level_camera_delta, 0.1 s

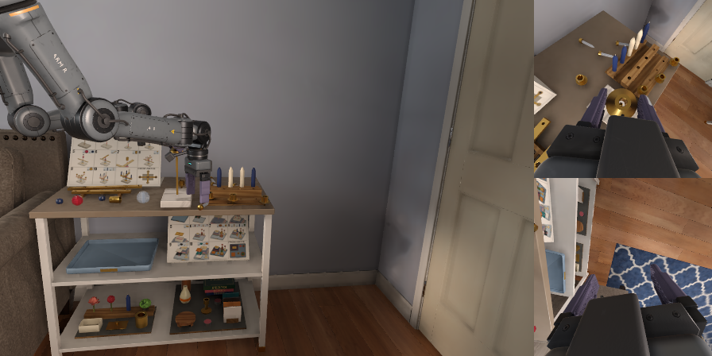R -214 346 1112, 0 100 0, 59 0 -81, 94. L -366 251 1453, 55 70 45, 64 0 -77, 55. Base. Camera 1225, 1 24 97, 100 -5 0

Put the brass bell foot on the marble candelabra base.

R500500500 L500504499500500500489 B500500500
